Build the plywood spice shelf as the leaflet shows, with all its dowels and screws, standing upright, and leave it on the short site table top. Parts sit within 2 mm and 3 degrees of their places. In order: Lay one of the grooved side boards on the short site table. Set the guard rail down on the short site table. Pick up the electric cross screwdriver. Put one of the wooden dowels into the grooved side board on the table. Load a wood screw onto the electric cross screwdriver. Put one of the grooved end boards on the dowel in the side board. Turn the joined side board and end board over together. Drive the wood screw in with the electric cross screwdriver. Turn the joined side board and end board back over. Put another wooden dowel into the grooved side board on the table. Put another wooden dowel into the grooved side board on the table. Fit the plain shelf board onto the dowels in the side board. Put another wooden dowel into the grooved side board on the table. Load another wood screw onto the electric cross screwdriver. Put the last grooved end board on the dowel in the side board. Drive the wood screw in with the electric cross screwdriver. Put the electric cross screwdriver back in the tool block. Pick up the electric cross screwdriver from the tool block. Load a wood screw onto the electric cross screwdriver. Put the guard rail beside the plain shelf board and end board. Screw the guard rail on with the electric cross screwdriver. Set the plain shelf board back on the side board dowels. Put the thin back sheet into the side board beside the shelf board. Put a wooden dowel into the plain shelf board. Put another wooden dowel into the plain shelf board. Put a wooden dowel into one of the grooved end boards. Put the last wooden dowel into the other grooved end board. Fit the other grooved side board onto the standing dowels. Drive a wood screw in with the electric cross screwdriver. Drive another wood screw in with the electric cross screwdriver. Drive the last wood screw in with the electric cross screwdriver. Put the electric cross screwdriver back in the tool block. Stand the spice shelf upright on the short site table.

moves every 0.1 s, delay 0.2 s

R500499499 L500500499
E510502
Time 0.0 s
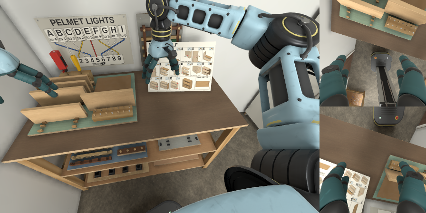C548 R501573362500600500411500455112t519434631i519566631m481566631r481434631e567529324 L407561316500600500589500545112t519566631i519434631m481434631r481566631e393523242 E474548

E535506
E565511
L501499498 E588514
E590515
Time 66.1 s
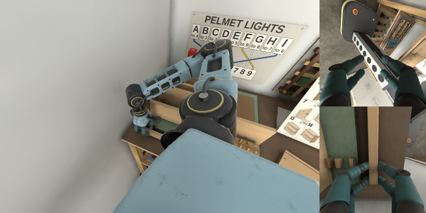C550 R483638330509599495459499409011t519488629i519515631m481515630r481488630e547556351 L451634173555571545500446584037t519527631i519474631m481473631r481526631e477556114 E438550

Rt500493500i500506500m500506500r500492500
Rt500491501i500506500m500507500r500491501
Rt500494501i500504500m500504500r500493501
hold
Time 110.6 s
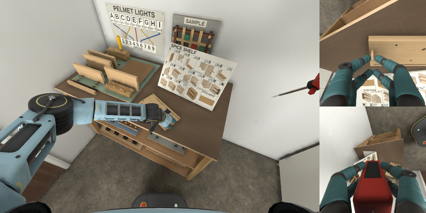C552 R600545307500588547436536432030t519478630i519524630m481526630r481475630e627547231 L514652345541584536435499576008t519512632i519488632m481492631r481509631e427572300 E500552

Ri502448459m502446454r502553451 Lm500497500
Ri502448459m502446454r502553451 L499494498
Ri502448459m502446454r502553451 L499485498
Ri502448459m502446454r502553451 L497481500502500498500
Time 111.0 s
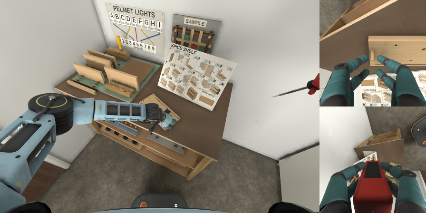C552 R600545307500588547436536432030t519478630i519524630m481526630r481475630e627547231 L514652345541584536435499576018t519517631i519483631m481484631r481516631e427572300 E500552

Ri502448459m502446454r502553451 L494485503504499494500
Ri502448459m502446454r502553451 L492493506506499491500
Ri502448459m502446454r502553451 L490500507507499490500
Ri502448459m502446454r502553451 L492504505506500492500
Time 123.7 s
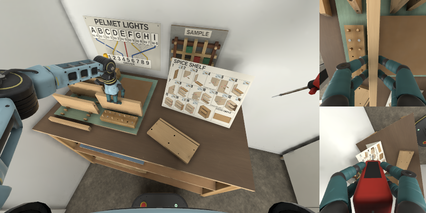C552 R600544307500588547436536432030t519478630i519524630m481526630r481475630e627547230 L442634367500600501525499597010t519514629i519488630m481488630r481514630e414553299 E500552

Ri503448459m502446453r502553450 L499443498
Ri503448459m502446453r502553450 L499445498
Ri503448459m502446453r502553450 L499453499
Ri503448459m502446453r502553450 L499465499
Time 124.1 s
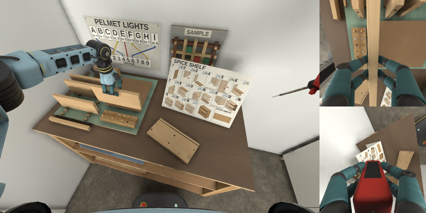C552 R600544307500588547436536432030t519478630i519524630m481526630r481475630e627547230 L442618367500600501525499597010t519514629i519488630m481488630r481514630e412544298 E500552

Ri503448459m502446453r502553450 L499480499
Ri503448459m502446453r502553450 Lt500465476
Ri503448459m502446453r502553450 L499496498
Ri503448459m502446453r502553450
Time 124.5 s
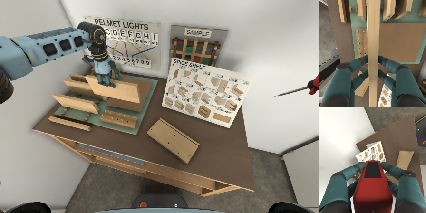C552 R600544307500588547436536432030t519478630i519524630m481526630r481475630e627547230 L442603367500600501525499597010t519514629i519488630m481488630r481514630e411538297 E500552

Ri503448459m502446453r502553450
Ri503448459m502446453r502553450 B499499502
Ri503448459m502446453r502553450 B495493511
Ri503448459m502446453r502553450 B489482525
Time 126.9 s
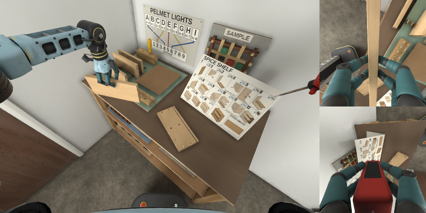C552 R600544307500588547436536432030t519478630i519524630m481526630r481475630e627547230 L442602367500600501525499597010t519514629i519488630m481488630r481514630e411538297 E500552

Ri503448459m502446453r502553450
Ri503448459m502446453r502553450
Ri503448459m502446453r502553450 L500498498
Ri503448459m502446453r502553450 L506499493501499496500
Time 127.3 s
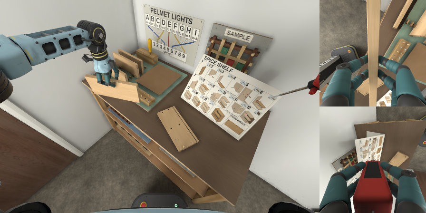C552 R600544307500588547436536432030t519478630i519524630m481526630r481475630e628547230 L442602367500600501525499597010t519514629i519488630m481488630r481514630e411538297 E500552

Ri503448459m502446453r502553450 L515501487501497491500
Ri503448459m502446453r502553450 L528503477502494483500
Ri503448459m502446453r502553450 L540504468502492476500
Ri503448459m502446453r502553450 L548504462502490471500
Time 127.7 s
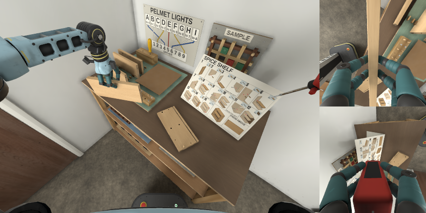C552 R600545307500588547436536432030t519478630i519524630m481526630r481475630e627547230 L446603365506600502523497597010t519514629i519488630m481488630r481514630e409538295 E500552

Ri503448459m502446453r502553450 L551505460502490469500
Ri503448459m502446453r502553450 L552506459502490469500
Ri503448459m502446453r502553450 L552506460502490469500
Ri503448459m502446453r502553450 L552506459502490469500
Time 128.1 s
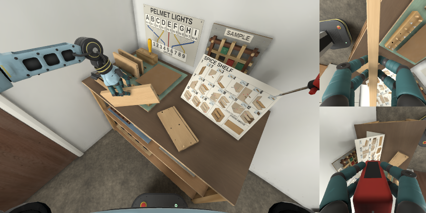C552 R600544307500588547436536432030t519478630i519524630m481526630r481475630e628547230 L460605355532594507511489599010t519514629i519488630m481488630r481514630e398542289 E500552

Ri503448459m502446453r502553450 L552506459502490468500e483519483
Ri503448459m502446453r502553450 L552507459503490468500
Ri503448459m502446453r502553450 L551507460503490469500
Ri503448459m502446453r502553450 L546506463502491472500
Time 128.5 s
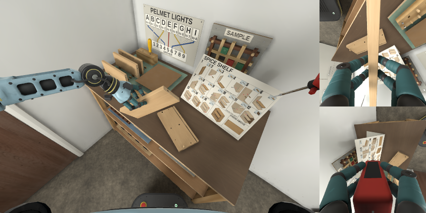C552 R600544307500588547436536432030t519478630i519524630m481526630r481475630e628547230 L482608341565574517493484599010t519514629i519488630m481488630r481514630e391549283 E500552

Ri503448459m502446453r502553450 L541504466501493475500e506503507
Ri503448459m502446453r502553450e500500501 L536503470501494479500e520480520
Ri503448459m502446453r502553450 L535503472502494479500e528478527
Ri503448459m502446453r502553450e500499502 L538507470502492477500e529507526
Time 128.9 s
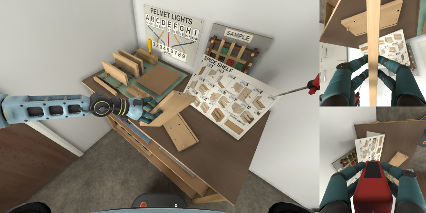C552 R600544307500588547436536432030t519478630i519524630m481526630r481475630e628547231 L497609331581553525479486597010t519514629i519488630m481488630r481514630e390553282 E500552

Ri503448459m502446453r502553450 L545508465503490474500e526544519
Ri503448459m502446453r502553450 L550509461503489471500e532566516
Ri503448459m503446453r502553450 L547511462502490472500e537570511
Ri503448459m503446453r502553450 L538517469502492477500
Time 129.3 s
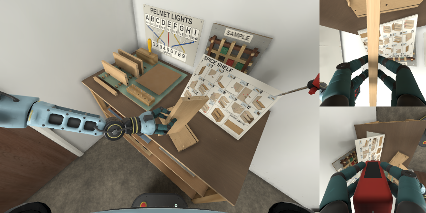C552 R600545307500588547436536432030t519478630i519524630m481526630r481475630e627546230 L513611320590525535466491594010t519514629i519488630m481488630r481514630e399553290 E500552

Ri503448459m503446453r502553450 L526521477501495484500t500466479r500451450
Ri503448459m503446453r502553450 L513521487
Ri503448459m503446453r502553450 L504517493
Ri503448459m503446453r502553450
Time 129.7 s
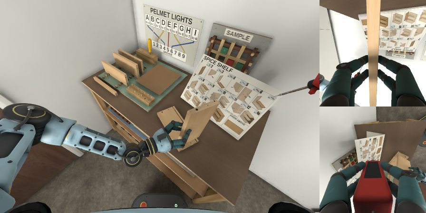C552 R600544307500588547436536432030t519478630i519524630m481526630r481475630e627546231 L526617311590502543457499590010t519514629i519488630m481488630r481514630e410574293 E500552

Ri503448459m503446453r502553450
Ri503448459m503446453r502553450 L499500498
Ri503448459m503446453r502553450
Ri503448459m503446453r502553450
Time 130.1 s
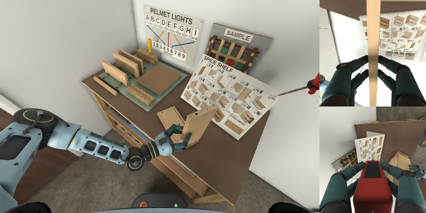C552 R600544307500588547436536432030t519478630i519524630m481526630r481475630e627546231 L527620310590500544456500590010t519514629i519488630m481488630r481514630e413579293 E500552

Ri503448459m503446453r502553450 L499499499501500499500
Ri503448459m503446453r502553450
Ri503448459m503446453r502553450 L499502500
Ri503448459m503446453r502553450 L499505501501500498500
Ri503448459m503446453r502553450 L499507501
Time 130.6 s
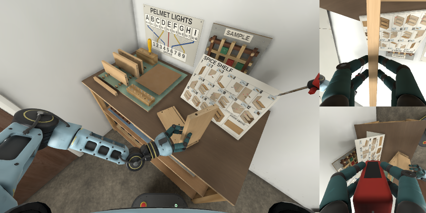C552 R600544307500588547436536432030t519478630i519524630m481526630r481475630e627546231 L527621310590500544456499590010t519514629i519488630m481488630r481514630e413579292 E500552

Ri503448459m503446453r502553450 L499507500
Ri503448459m503446453r502553450 L499507499
Ri503448459m503446453r502553450 L499506499
Ri503448459m503446453r502553450 L499504499
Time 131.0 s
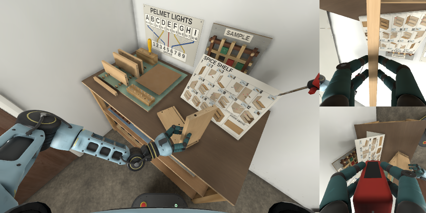C552 R600544307500588547436536432030t519478630i519524630m481526630r481475630e627546231 L527623311590499544456499590010t519514629i519488630m481488630r481514630e414581292 E500552

Ri503448459m503446453r502553450
Ri503448459m503446453r502553450
Ri503448459m503446453r502553450
Ri503448459m503446453r502553450
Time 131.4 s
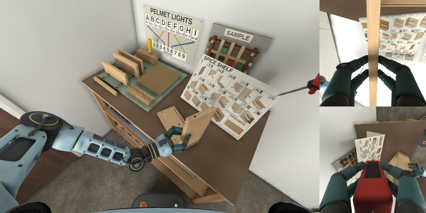C552 R600544307500588547436536432030t519478630i519524630m481526630r481475630e627546231 L527625311590499544456499590010t519514629i519488630m481488630r481514630e415582292 E500552

Ri503448459m503446453r502553450
Ri503448459m503446453r502553450
Ri503448459m503446453r502553450 L499501499
Ri503448459m503446453r502553450 L499503499
Ri503448459m503446453r502553450 L499506499
Ri503448459m503446453r502553450 L499508499
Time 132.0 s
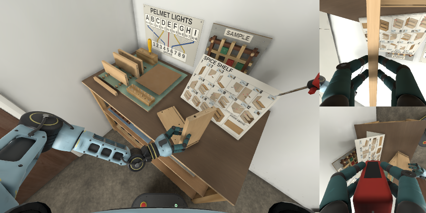C552 R600544307500588547436536432030t519478630i519524630m481526630r481475630e627546231 L527625311590499544456499590010t519514629i519488630m481488630r481514630e415582292 E500552

Ri503448459m503446453r502553450 L499510499
Ri503448459m503446453r502553450 L499512499
Ri503448459m503446453r502553450 L499514499
Ri503448459m503446453r502553450 L499515499t500465475i500548451m500548451r500452453
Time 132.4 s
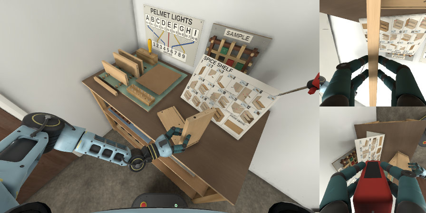C552 R600544307500588547436536432030t519478630i519524630m481526630r481475630e628546231 L527626311590498544456499590010t519514629i519488630m481488630r481514630e416583292 E500552

Ri503448459m503446453r502553450 L499515499e507505500
Ri503448459m503446453r502553450 L499515499
Ri503448459m503446453r502553450 L499514499
Ri503448459m503446453r502553450
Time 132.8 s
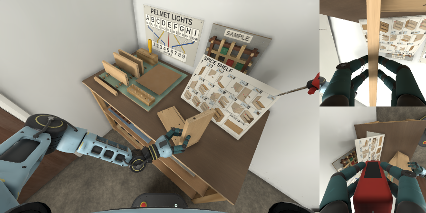C552 R600544307500588547436536432030t519478630i519524630m481526630r481475630e628547232 L527629312590497544456499590010t518514629i519488630m481488630r481514630e417584293 E500552

Ri503448459m503446453r502553450
Ri503448459m503446453r502553450
Ri503448459m503446453r502553450
Ri503448459m503446453r502553450
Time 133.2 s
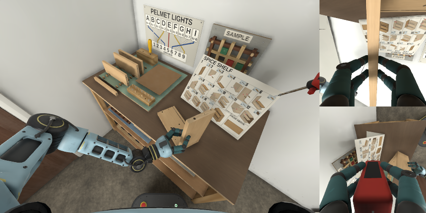C552 R601545307500588547436536432030t519478630i519524630m481526630r481475630e628547232 L528629312590497544456499590010t518514629i519488630m481488630r481514630e418584293 E500552

Ri503448459m503446453r502553450 L499505499
Ri503448459m503446453r502553450 L499498499t501469480i500545460m500544461r500455462
Ri503448459m503446453r502553450 L499496499t500486494i500523488m500523488r500477489
Ri503448459m503446453r502553450 Lt500501500i500499500m500499500r500501500
Ri503448459m503446453r502553450 Lt500503500i500497500m500497500r500503500
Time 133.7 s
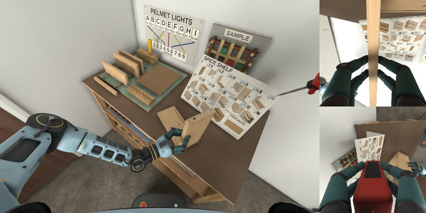C552 R600544307500588547436536432030t519478630i519524630m481526630r481475630e628546231 L527629312590498544456499590010t518514629i519488630m481488630r481514630e417584293 E500552

Ri503448459m503446453r502553450 Lt500504500i500496500m500496500r500505500
Ri503448459m503446453r502553450 Lt500503500
Ri503448459m503446453r502553450
Ri503448459m503446453r502553450 Li500496500m500496500r500502500
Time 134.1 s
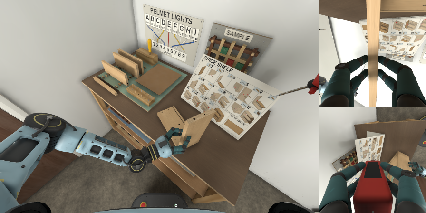C552 R600544307500588547436536432030t519478630i519524630m481526630r481475630e627546231 L527628311590499544456499590016t518517629i519485631m481485631r481517631e416583292 E500552

Ri503448459m503446453r502553450 L499500500t500501501i500496500m500495500r500502500
Ri503448459m503446453r502553450 L505504502t500502501i500496500
Ri503448459m503446453r502553450 L513509506500499501500t500503501i500497500r500502500
Ri503448459m503446453r502553450 L520513509499499501500t500502501
Ri503448459m503446453r502553450 L522514510
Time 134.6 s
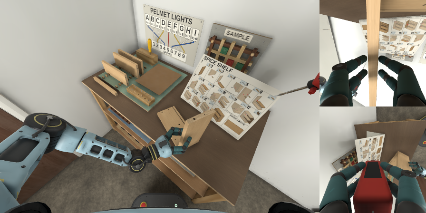C552 R600544307500588547436536432030t519478630i519524630m481526630r481475630e627546231 L527628311590498544456499590024t518520630i519479631m481479631r481521631e417583292 E500552

Ri503448459m503446453r502553450 L517510507499499501500m500499500
Ri503448459m503446453r502553450
Ri503448459m503446453r502553450
Ri503448459m503446453r502553450 Lt500497500i500503500m500503500r500498500
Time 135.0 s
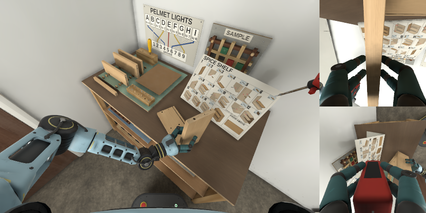C552 R600544307500588547436536432030t519478630i519524630m481526630r481475630e627546231 L534632314590499544456500590028t518522631i519478631m481478631r481522631e424587292 E500552

Ri503448459m503446453r502553450 Lt500495500i500504500m500504500r500496500
Ri503448459m503446453r502553450 L499500499i500504500m500504500
Ri503448459m503446453r502553450 Lt500495500i500504500m500504500r500496500
Ri503448459m503446453r502553450 Lt500495500i500504500m500504500r500496500
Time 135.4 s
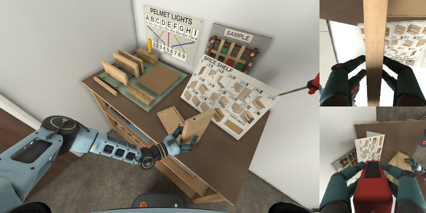C552 R600544307500588547436536432030t519478630i519524630m481526630r481475630e627546231 L535633315589500545455500589024t518520631i519480631m481479631r481521631e425587292 E500552

Ri503448459m503446453r502553450 Lt501500500i500504500m500504500r500496500
Ri503448459m503446453r502553450 Li500504500m500504500r500496500
Ri503448459m503446453r502553450 Li500504500m500504500r500499500
Ri503448459m503446453r502553450 Lt500499500i500500501m500499500
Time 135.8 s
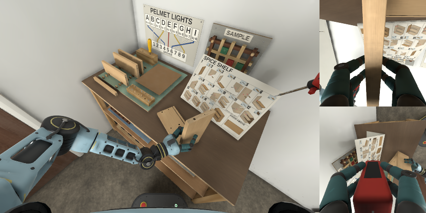C552 R600545307500588547436536432030t519478630i519524630m481526630r481475630e627546231 L535633315589500545455500589016t519517631i519484631m481484631r481517631e425587292 E500552

Ri503448459m503446453r502553450 Lt499486494i500519491m500519491r500480491
Ri503448459m503446453r502553450 Lt499471484i500539473m500539473r500459473
Ri503448459m503446453r502553450 Lt500461471i500549450m500549451r500449451
Ri503448459m503446453r502553450 Lt500463473m500548452
Ri503448459m503446453r502553450 Lr500451452
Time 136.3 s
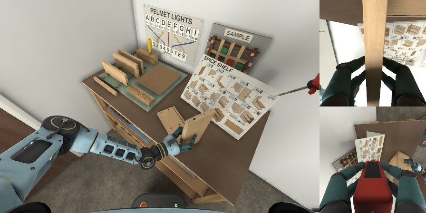C552 R600545307500588547436536432030t519478630i519524630m481526630r481475630e627546231 L535633315589500545455500589012t518515630i519487631m481487630r481515630e425588292 E500552

Ri503448459m503446453r502553450 Lt500464474
Ri503448459m503446453r502553450
Ri503448460m503446453r502553451
Ri503448460m503446453r502553451
Ri503448459m503446453r502553450
Ri503448459m503446453r502553450
Ri503448460m503446453r502553451
Ri503448460m503446453r502553451
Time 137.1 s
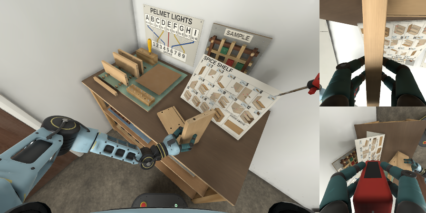C552 R600545307500588547436536432030t519478630i519524630m481526630r481475630e627546230 L535633315589500545455500589010t519514629i519487630m481487630r481514630e425588292 E500552

Ri503448460m503446453r502553451
Ri503448459m503446453r502553450
Ri503448460m503446453r502553451 L499497498
Ri503448460m503446453r502553451 L499494498
Ri503448460m503446453r502553451 L499490498e498493504
Ri503448460m503446453r502553451 L499485499
Ri503448460m503446453r502553451 L498488500504499501500
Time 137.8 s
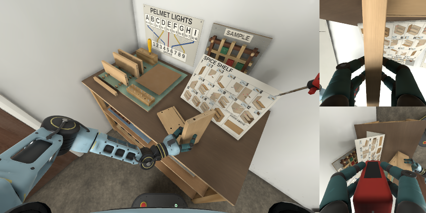C552 R600545307500588547436536432030t519478630i519524630m481526630r481475630e627546230 L535633315589500545455500589010t519514629i519487630m481487630r481514630e424587292 E500552

Ri503448460m503446453r502553451 L498492502508499502500
Ri503448460m503446453r502553451 L497497504515498503500t500465476
Ri503448460m503446453r502553451 L496497505521497505500
Ri503448460m503446453r502553451 L495497506528496507500
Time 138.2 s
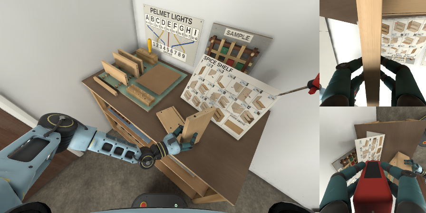C552 R600544307500588547436536432030t519478630i519524630m481526630r481475630e627546230 L535629315589500545455497589010t519513629i519487630m481488630r481514630e423585293 E500552

Ri503448460m503446453r502553451 L494497508533495509500
Ri503448460m503446453r502553451 L494497509536495510500e508502501
Ri503448460m503446453r502553451 L494498510537494511500e509501502
Ri503448460m503446453r502553451 L494498510537494512500e509501502
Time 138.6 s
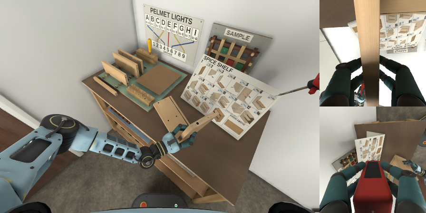C552 R600544307500588547436536432030t519478630i519524630m481526630r481475630e627546230 L534629318587493548452470583010t519513629i519486630m481488630r481514630e424587292 E500552

Ri503448460m503446453r502553451 L493500511537494512500e508502500
Ri503448460m503446453r502553451 L493501510537494513500e507502500
Ri503448460m503446453r502553451 L493501510537494514500t499467477i500549450e507501501
Ri503448460m503446453r502553451 L493500510536494514500
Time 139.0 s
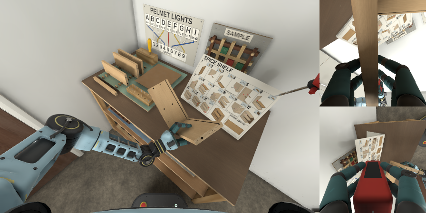C552 R600544307500588547436536432030t519478630i519524630m481526630r481475630e627546230 L532629321586485549454437562010t520512629i519486631m481488630r481514630e427587293 E500552

Ri503448460m503446453r502553451 L494499511536495515500e500503498
Ri503448460m503446453r502553451 L494498511536495516500e497503497
Ri503448460m503446453r502553451 L493497510536494517500e496501499
Ri503448460m503446453r502553451 L492496510535494517500e497496502
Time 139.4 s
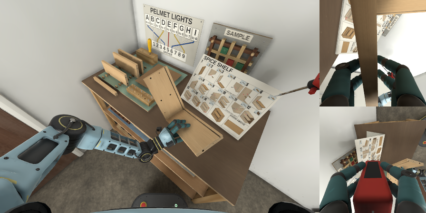C552 R600544307500588547436536432030t519478630i519524630m481526630r481475630e627546230 L530629325586477546464409522010t519512629i519486631m481488630r481514630e429588293 E500552

Ri503448460m503446453r502553451 L493495510534494517500e498493504
Ri503448460m503446453r502553451 L494494510534494518500e497491505
Ri503448460m503446453r502553451 L494494511534494518500
Ri503448460m503446453r502553451 L493493511534495519500
